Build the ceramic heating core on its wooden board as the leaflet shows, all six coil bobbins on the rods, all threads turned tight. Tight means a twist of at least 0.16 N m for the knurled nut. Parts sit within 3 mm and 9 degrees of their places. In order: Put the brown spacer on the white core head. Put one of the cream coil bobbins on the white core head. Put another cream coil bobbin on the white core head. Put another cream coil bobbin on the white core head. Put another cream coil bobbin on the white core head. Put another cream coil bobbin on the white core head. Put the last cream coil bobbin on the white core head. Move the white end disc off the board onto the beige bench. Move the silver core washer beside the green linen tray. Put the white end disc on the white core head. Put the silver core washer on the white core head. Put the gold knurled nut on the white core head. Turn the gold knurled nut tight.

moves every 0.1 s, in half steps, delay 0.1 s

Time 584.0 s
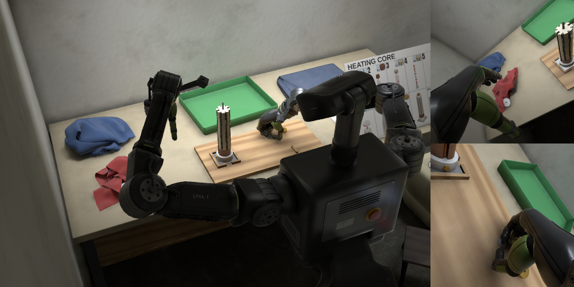C538 R538791627500600500417500555010t517525606i519556608m507543574r490540566l479539559e632732596 L456713544500600500537500407096t515512623i521394624m504394625r487393622l472396602e451694452

Rt500504499i500498498m500500499r500500499l500500499
Rt501504500i500498500m499500500r499500500l500499500
Rt501505500i500497500
Rt501504501m500500501r500500501l500500501
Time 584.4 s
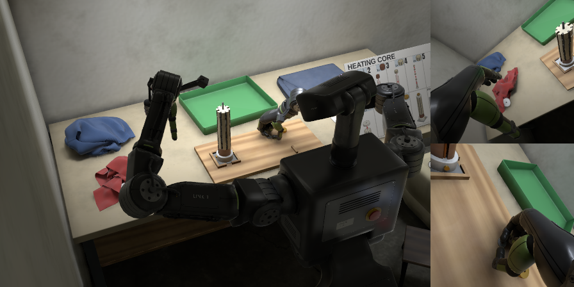C538 R538791627500600500417500555004t517529606i519552608m506543574r490540566l479539559e632732596 L456713544500600500537500407096t515512623i521394624m504394625r487393622l472396602e451694452

Rt500505500
Rt500505500
Rt500505500
Rt500505500
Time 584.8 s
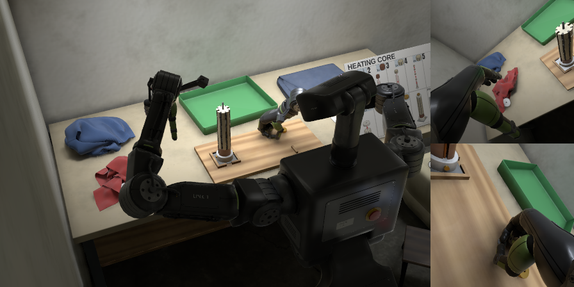C538 R538791627500600500417500555000t518534607i519551608m506543574r490540566l478539560e632732596 L456713544500600500537500407096t515512623i521394624m504394625r487393622l472396602e451694452

Rt500505500
Rt500505500
Rt500505500
Rt500501499i500498499
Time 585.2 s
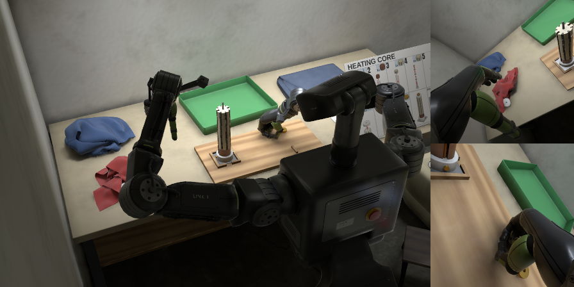C538 R538791627500600500417500555000t517540607i519552608m506543574r490540566l478539560e632732596 L456713544500600500537500407096t515512623i521394624m504394625r487393622l472396602e451694452

Rt501503497i501496497m500500498r500500497l501500498
R501492498t500501498i500498498r500500498
R501480498t500495500i499507500m500500499r500500499l500500499
R501468498t499488500i498516500m500500501r500500501l500500501
R504462498t499486501i498517500r500500502
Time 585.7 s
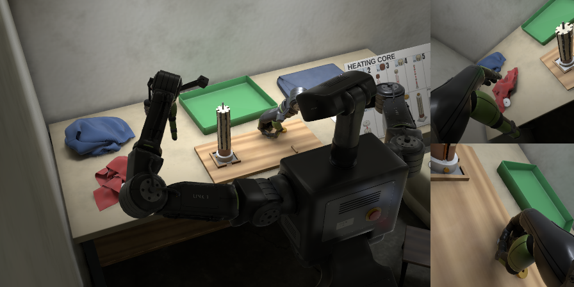C538 R537790627500600500417500555000t517539606i519552607m507543573r490540564l479539558e632731596 L456713544500600500537500407096t515512623i521394624m504394625r487393622l472396602e451694452

R503460500t500489501i499513500
R503464500t500493501i499506500
R503474500t500497499
Rt500499499
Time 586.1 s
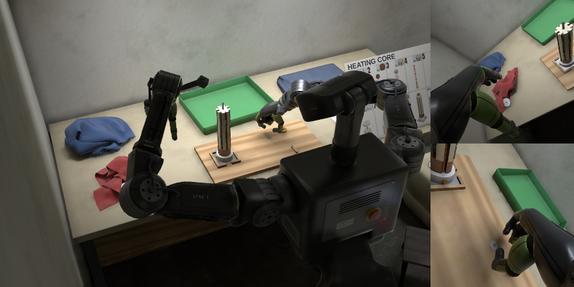C538 R538782627500600500417500555017t517525607i517570607m507543574r490540566l479539559e632728596 L456713543500600500537500407096t515512623i521394624m504394625r487393622l472396602e451694452

hold
hold
R501514498e498498499
R502530497
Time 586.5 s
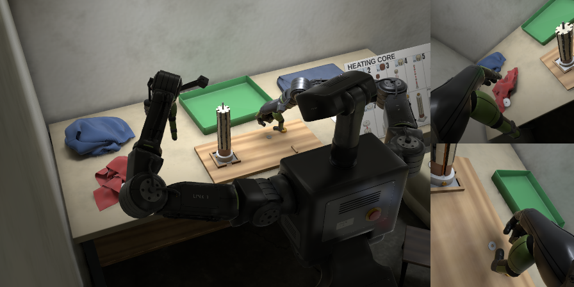C538 R538781627500600500417500555018t517524606i517570607m507543574r490540566l479539559e632727596 L456713544500600500537500407096t515512623i521394624m504394625r487393622l472396602e451694452

R504538498
R503538500
R503530500
R503518500
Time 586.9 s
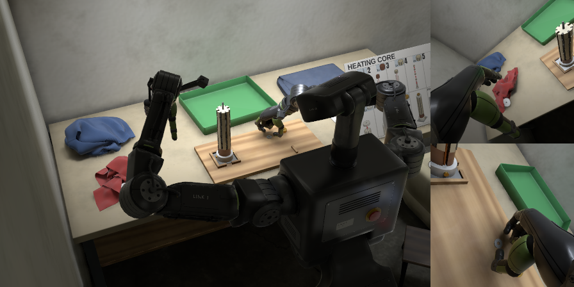C538 R538789627500600500417500555018t517524606i517570607m507543574r490540566l479539559e632731596 L456713544500600500537500407096t515512623i521394624m504394625r487393622l472396602e451694452

hold
R503500500
hold
hold
Rt500505500i500495500
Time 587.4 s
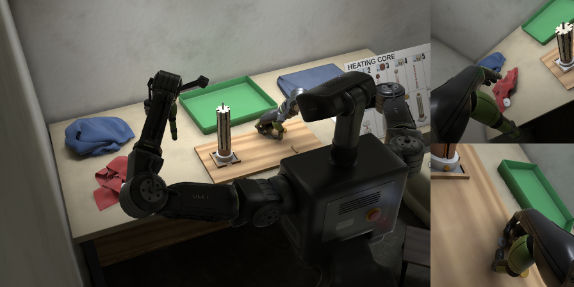C538 R538791627500600500417500555018t517524606i517570607m507543574r490540566l479539559e632731596 L456713544500600500537500407096t515512623i521394624m504394625r487393622l472396602e451694452

R501498498
hold
Ri501495500
Ri500495500
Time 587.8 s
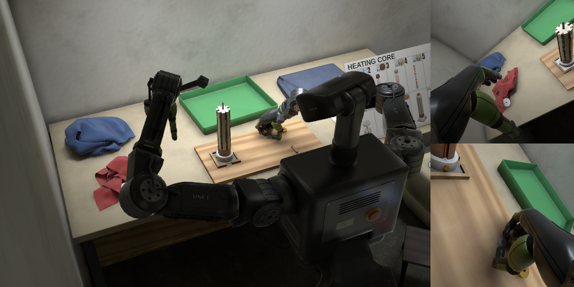C538 R538791627500600500417500555011t517529606i517565608m507543574r490540566l479539559e632731596 L456713544500600500537500407096t515512623i521394624m504394625r487393622l472396602e451694452

Rt500497500i501495500
Rt500496500i501495500
Ri501495500
Ri500495500
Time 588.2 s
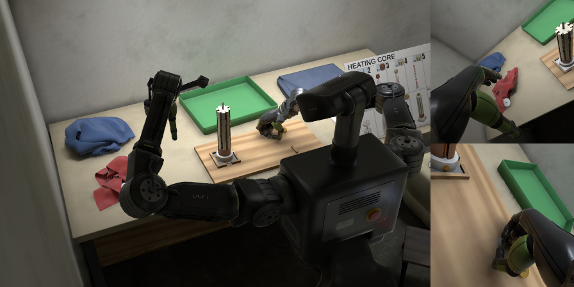C538 R538791627500600500417500555010t517526606i519558608m507543574r490540566l479539559e632731596 L456713544500600500537500407096t515512623i521394624m504394625r487393622l472396602e451694452

Ri500495500
Ri500495500
Ri501495500
Rt500503500i500498499r500500499
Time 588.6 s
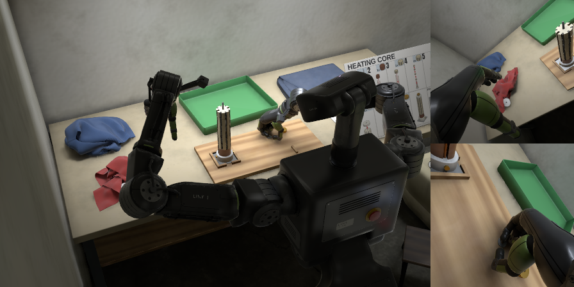C538 R538791627500600500417500555008t517525606i519553608m507543574r490540566l479539559e632731596 L456713544500600500537500407096t515512623i521394624m504394625r487393622l472396602e451694452

Rt500505500i500498500r499500500
Ri500499500
Rt500505500
Rt500505500
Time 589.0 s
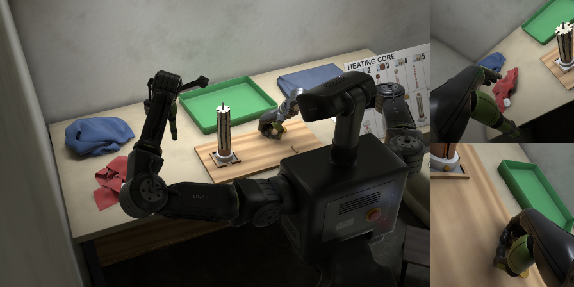C538 R538791627500600500417500555002t517531606i519551608m507543574r490540566l479539560e632731596 L456713544500600500537500407096t515512623i521394624m504394625r487393622l472396602e451694452

Rt500505500
Rt500505500
Rt500505500
Rt500505500
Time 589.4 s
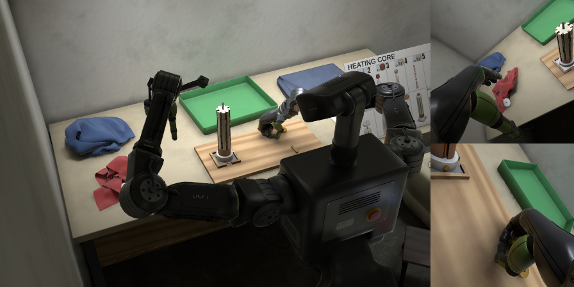C538 R538791627500600500417500555000t517536607i519551608m507543574r490540566l479539560e632731596 L456713544500600500537500407096t515512623i521394624m504394625r487393622l472396602e451694452

Rt500505500
Rt500505500
Rt500501499i500498499
Rt501502498i501497498m500500498r500500498l500500498
R503490500t501500498i501499498
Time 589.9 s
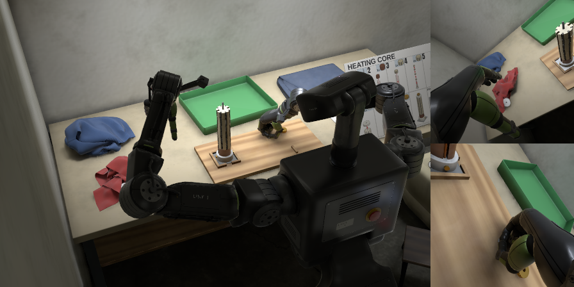C538 R538791627500600500417500555000t517540607i519552608m507543574r490540566l479539560e632731596 L456713544500600500537500407096t515512623i521394624m504394625r487393622l472396602e451694452

R503478500t500494500i499507500m500500499l500500499
R503468500t500488500i498516500m500500502r500500501l501500501
R502464497t500485500i498517500
R502464497t500490500i498513500
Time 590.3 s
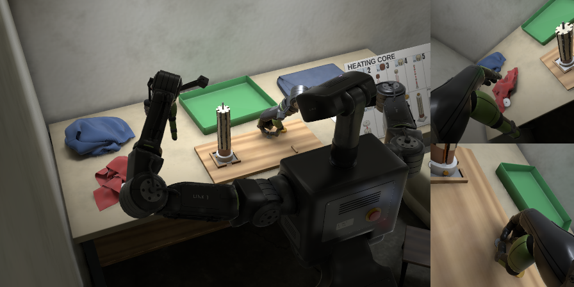C538 R538787627500600500417500555005t517532606i518561608m507543573r490540565l479539559e632729596 L456713543500600500537500407096t515512623i521394624m504394625r487393622l472396602e451694452

R501464498t500494500i499506500l500500501
R503474500
R503486500
hold
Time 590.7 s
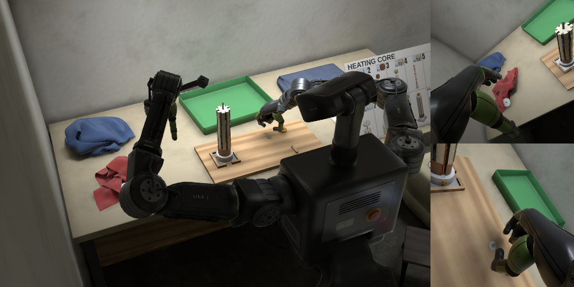C538 R538781627500600500417500555018t517524606i517570608m507543574r490540566l479539560e632727596 L456713543500600500537500407096t515512623i521394624m504394625r487393622l472396602e451694452

hold
hold
R501516498
R501532498
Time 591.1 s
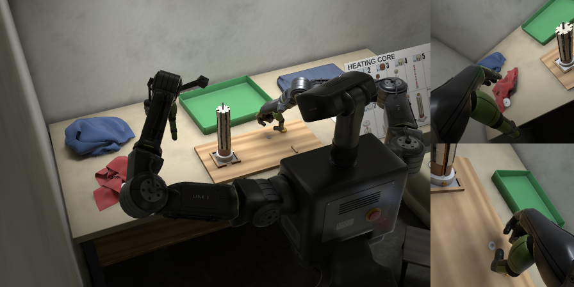C538 R538782627500600500417500555018t517524606i517570608m507543574r490540566l478539560e632727596 L456713543500600500537500407096t515512623i521394624m504394625r487393622l472396602e451694452

R501542498e497514500
R501538498
R501528498
R503518500
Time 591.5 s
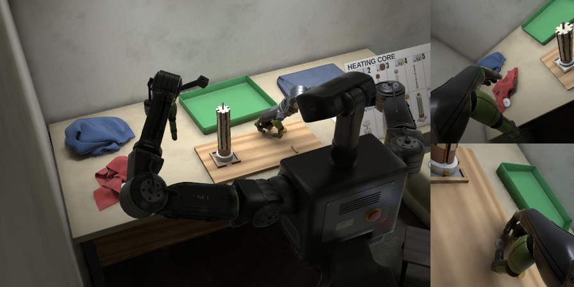C538 R537790627500600500417500555018t517524606i517570608m507543574r490540566l478539560e631731596 L456713544500600500537500407096t515512623i521394624m504394625r487393622l472396602e451694452

R503508500
hold
hold
Rt500505500i500495500
hold
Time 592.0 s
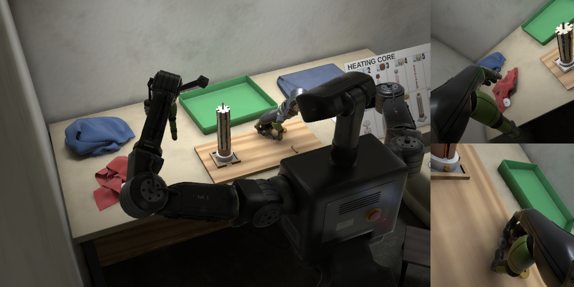C538 R538791627500600500417500555017t517524606i517570608m507543574r490540566l478539560e631731596 L456713544500600500537500407096t515512623i521394624m504394625r487393622l472396602e451694452

hold
Ri501495500
Rt500501500i501495500
Rt500501500i501495500
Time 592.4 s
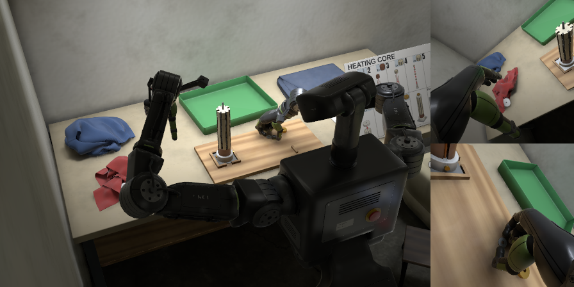C538 R537791627500600500417500555010t517529606i518564608m507543574r490540566l478539560e631731596 L456713544500600500537500407096t515512623i521394624m504394625r487393622l472396602e451694452

Rt500503500i500495500
Rt500504500i500495500
Rt500504500i500495500
Rt500504500i500495500
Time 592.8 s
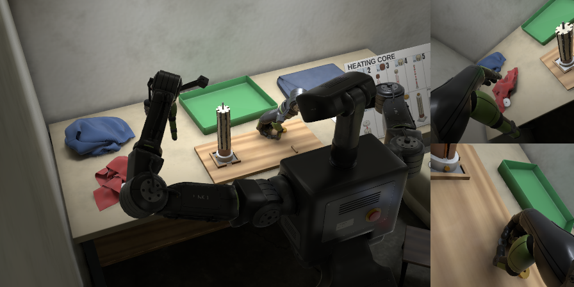C538 R537791627500600500417500555003t517532607i518557608m507543574r490540566l478539560e631731596 L456713544500600500537500407096t515512623i521394624m504394625r487393622l472396602e451694452

Rt500503500i501495500
Rt500503500i501495500
Rt500503500
Rt500504500
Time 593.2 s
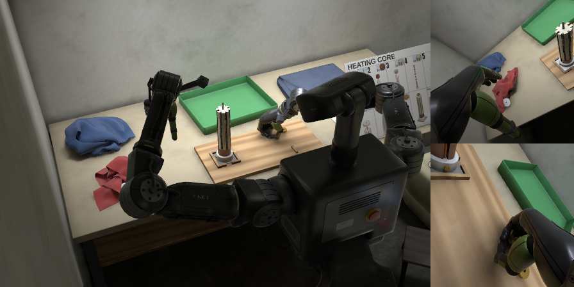C538 R537791627500600500417500555000t517536607i519552608m507543574r490540566l478539560e631731596 L456713544500600500537500407096t515512623i521394624m504394625r487393622l472396602e451694452

hold
Rt500505500
Rt500505500
Rt500502499i500498499
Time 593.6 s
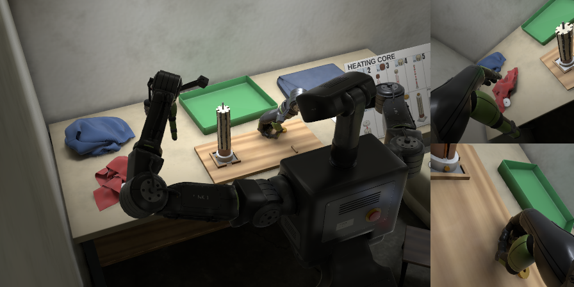C538 R538791627500600500417500555000t517539607i520551608m507543574r490540566l478539560e631731596 L456713544500600500537500407096t515512623i521394624m504394625r487393622l472396602e451694452

Rt501503497i501495497m500500497r500500498l501500498
R503498500t501503497i501495497m500500498
R503486500t501499499i500501499
R504472498t500491500i499512500m500500501r500500501l500500501
R502464497t499486500i497517500m499500502r500500502
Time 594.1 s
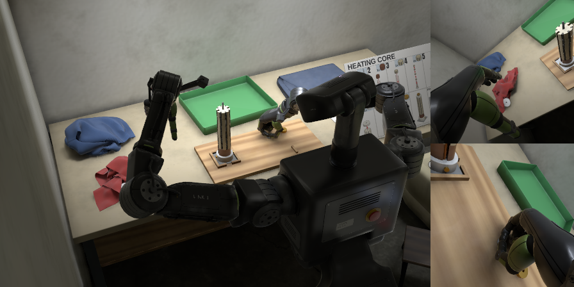C538 R538789627500600500417500555000t518538606i520553607m507543572r490540564l479539558e632730596 L456713544500600500537500407096t515512623i521394624m504394625r487393622l472396602e451694452

R503462500t499488499i497517500
R503464500t499491501i498510500
R501468498t500496500
R501480498
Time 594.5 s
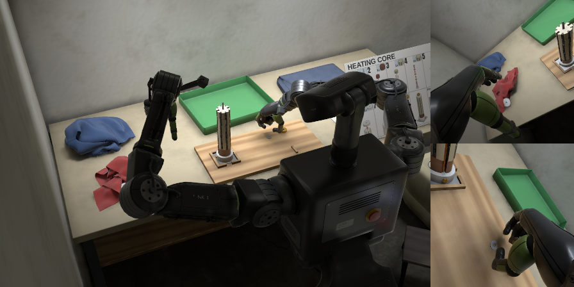C538 R538782627500600500417500556017t517525606i517570607m506543574r490540566l479539559e632727596 L456713544500600500537500407096t515512623i521394624m504394625r487393622l472396602e451694452

hold
hold
R503514500
R503532500
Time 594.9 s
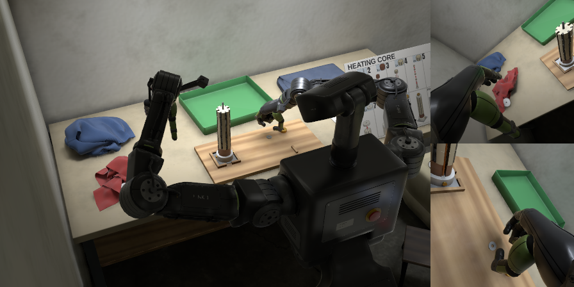C538 R538781627500600500417500555018t517524606i517570607m506543574r490540566l479539559e632727596 L456713544500600500537500407096t515512623i521394624m504394625r487393622l472396602e451694452

R504540498e500514500
R503536500
R503526500
R503518500
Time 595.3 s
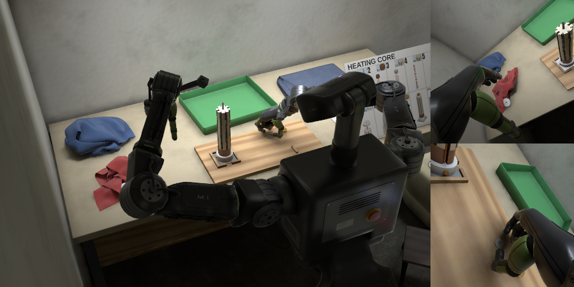C538 R538790627500600500417500555018t517524606i517570607m506543574r490540566l479539559e632731596 L456713544500600500537500407096t515512623i521394624m504394625r487393622l472396602e451694452

R503508500
hold
hold
Rt500505500i500495500
hold
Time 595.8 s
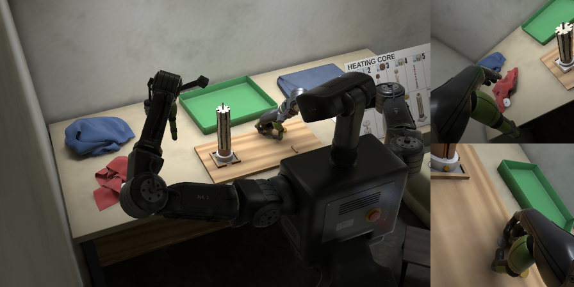C538 R538791627500600500417500555017t517525606i517569608m506543574r490540566l479539559e632731596 L456713544500600500537500407096t515512623i521394624m504394625r487393622l472396602e451694452

Ri501495500
Ri501495500
Ri501495500
Rt500501500i500495500
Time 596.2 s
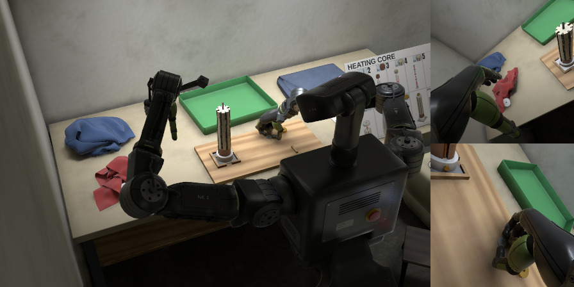C538 R538791627500600500417500555009t517529606i518563608m506543574r490540566l479539559e632731596 L456713544500600500537500407096t515512623i521394624m504394625r487393622l472396602e451694452

Rt500502500i500495500
Rt500503500i500495500
Rt501504500i501495500
Rt501504500i501495500
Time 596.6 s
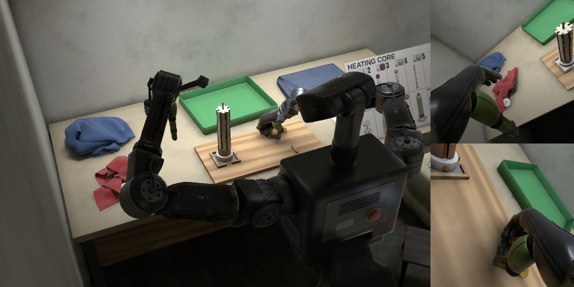C538 R538791627500600500417500555003t517532606i518558608m506543574r490540566l479539559e632731596 L456713544500600500537500407096t515512623i521394624m504394625r487393622l472396602e451694452

Ri501495500
Rt500503500i500495499
Rt500501500
Rt500501499r500500499
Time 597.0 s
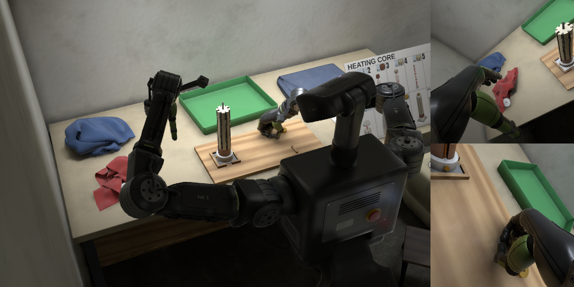C538 R538791627500600500417500555000t518536606i519552608m506543574r490540566l479539559e632731596 L456713544500600500537500407096t515512623i521394624m504394625r487393622l472396602e451694452

Rt499503500i500498500r501500500
Rt500504500
Rt500504501r500500501
Rt500504500
Rt500502500
Rt500500499i500498499
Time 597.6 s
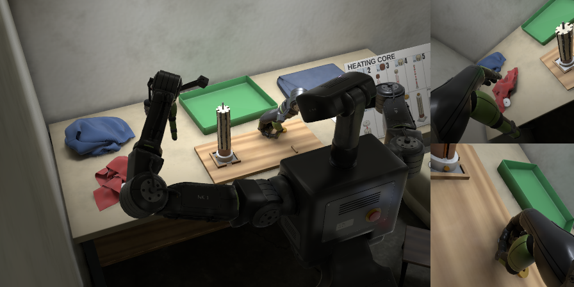C538 R538791627500600500417500555000t517540607i519552608m506543574r490540566l479539559e632731596 L456713544500600500537500407096t515512623i521394624m504394625r487393622l472396602e451694452

R503486500t500496499i500503499
R503472500t500490500i499511500
R504464498t499486501i498516500
R502462497t500488501i498515500
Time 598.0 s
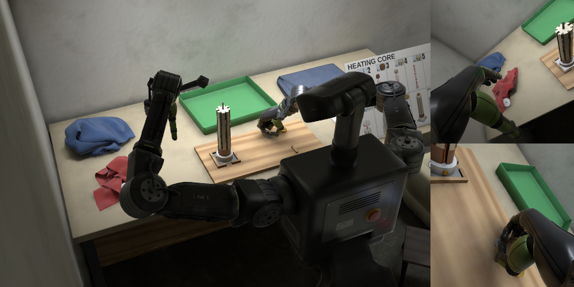C538 R538787627500600500417500555006t517531607i518561608m506543574r490540566l479539559e632729596 L456713544500600500537500407096t515512623i521394624m504394625r487393622l472396602e451694452

R501464498t500492501
R501468498t500497499
R503480500
hold
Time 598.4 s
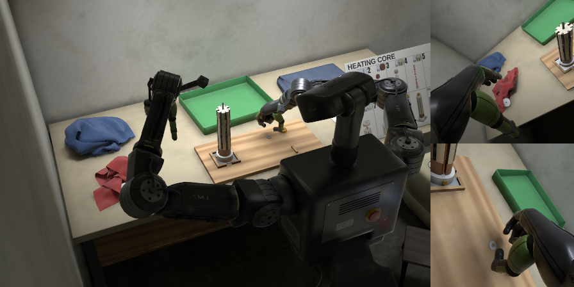C538 R538781627500600500417500555018t517524607i517570608m506543574r490540566l479539559e632727596 L456713544500600500537500407096t515512623i521394624m504394625r487393622l472396602e451694452

hold
hold
R501516498
R501532498
R501540498e497512500
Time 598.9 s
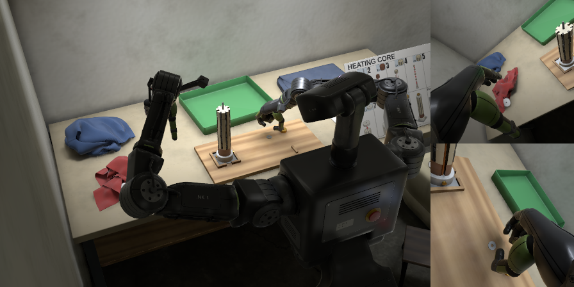C538 R538782627500600500417500555018t517524606i517570608m506543574r490540566l479539559e632727596 L456713543500600500537500407096t515512623i521394624m504394625r487393622l472396602e451694452

R503538500
R503528500
R503518500
R503508500
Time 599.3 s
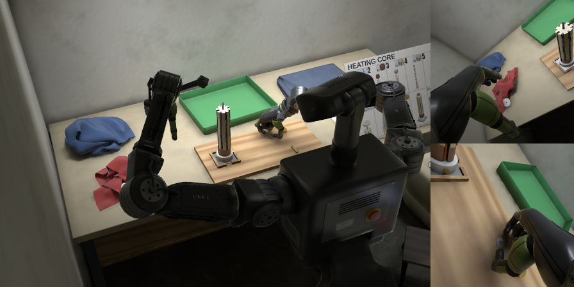C538 R538790627500600500417500555018t517524606i517570608m506543574r490540566l479539559e632731596 L456713544500600500537500407096t515512623i521394624m504394625r487393622l472396602e451694452

hold
hold
hold
Rt501504500i501495500
hold
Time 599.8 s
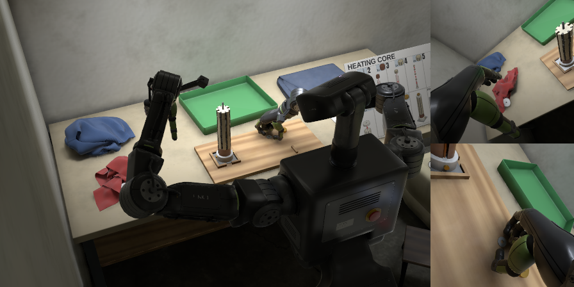C538 R538791627500600500417500555017t517525606i517569608m506543574r490540566l479539559e632731596 L456713544500600500537500407096t515512623i521394624m504394625r487393622l472396602e451694452

Ri500495500
Rt500503500i500495500
Ri500495500
Rt500497500i501495500
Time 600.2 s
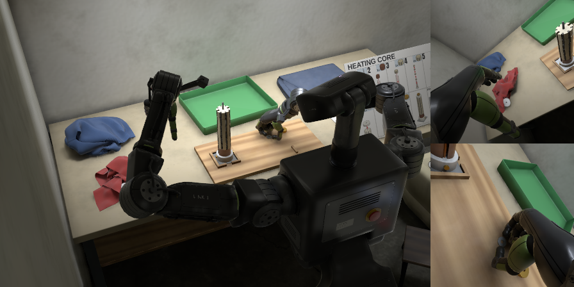C538 R538791627500600500417500555010t518529606i518564608m506543574r490540566l479539559e632731596 L456713544500600500537500407096t515512623i521394624m504394625r487393622l472396602e451694452

Rt500496500i501495500
Ri501495500
Ri500495500
Ri500495500
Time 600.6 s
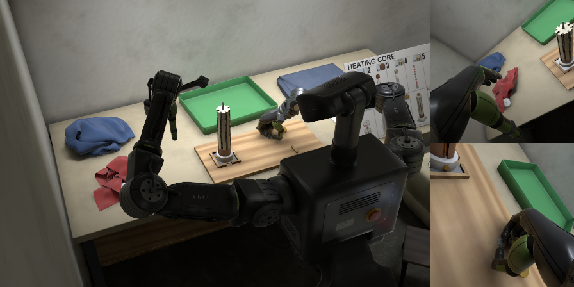C538 R538791627500600500417500555010t518526606i519558608m506543574r490540566l479539559e632731596 L456713544500600500537500407096t515512623i521394624m504394625r487393622l472396602e451694452

Ri500495499
Ri501495499
Rt500503500i501498499r500500499
Rt500505499i501497498m500500497r500500497l500500497
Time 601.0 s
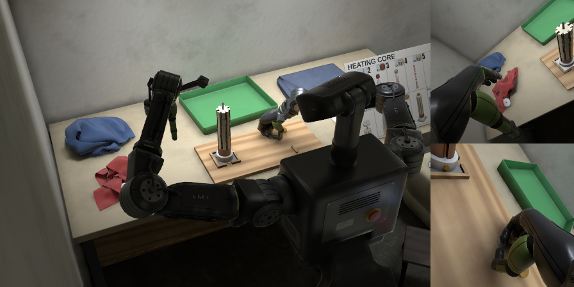C538 R538791627500600500417500555008t517525606i519553608m506543574r490540566l479539559e632731596 L456713544500600500537500407096t515512623i521394624m504394625r487393622l472396602e451694452

Rt500504500i500498500m500501500r500501500l500500501
Rt500505500r500500501l500500501
Rt500504501m500500502
Rt500505500
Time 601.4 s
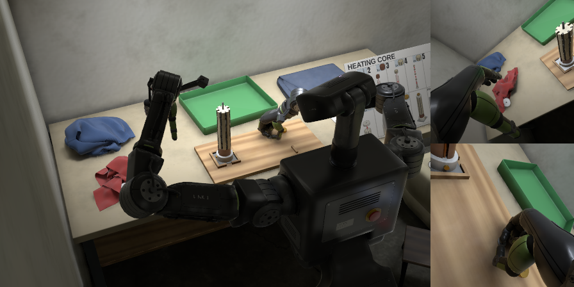C538 R538791627500600500417500555000t518532606i519551608m506544573r490540566l478539560e632731596 L456713544500600500537500407096t515512623i521394624m504394625r487393622l472396602e451694452

Rt500505500
Rt500505500
Rt500505500
Rt500505500
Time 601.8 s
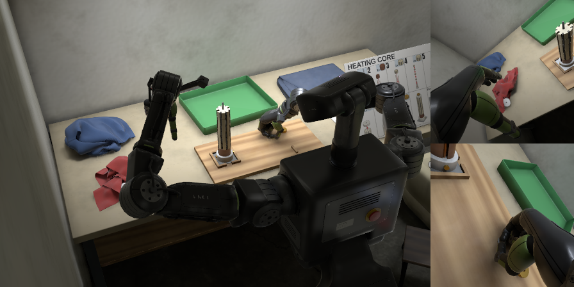C538 R538791627500600500417500555000t518537606i519551608m506543574r490540566l478539560e632731596 L456713544500600500537500407096t515512623i521394624m504394625r487393622l472396602e451694452

Rt500505500
Rt500500499
Rt500502498i500497498m500500499r500500498l501500499
R501490498t500500499i500499499
R501478498t500495501i499507500r500500499
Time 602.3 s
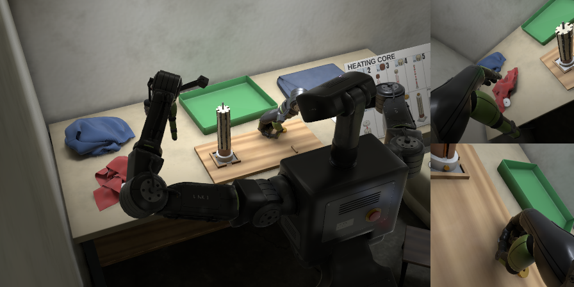C538 R538791627500600500417500555000t517539606i519551608m506543574r490540566l479539559e632731596 L456713544500600500537500407096t515512623i521394624m504394625r487393622l472396602e451694452

R501468498t500488501i498516500m500500501r500500501
R503464500t500487500i498517500l500500501
R503462500t500490500
R503464500t499493501i499506500
